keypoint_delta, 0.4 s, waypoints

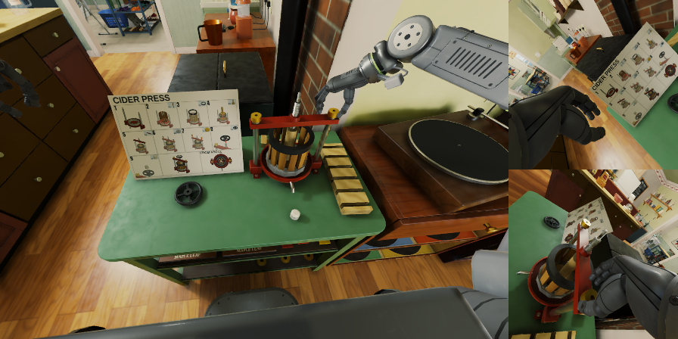R 212 300 443, 0 100 0, -91 0 41, 39, tips 14 15 105, 18 67 106, 3 66 105, -11 67 102, -23 68 92. L -439 198 310, 0 100 0, -10 0 -99, 20, tips 12 -23 105, 20 -55 106, 5 -56 105, -8 -33 56, -18 -33 50. Base. Head -6 52. Camera 540, 0 78 62, 100 0 0

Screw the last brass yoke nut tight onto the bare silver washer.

R482501499505499498497499502t498495500i500500500m500500500r500500500l500500500 L500501501499499496500499505t500500500i500501500m500500500l500500500 B500500500
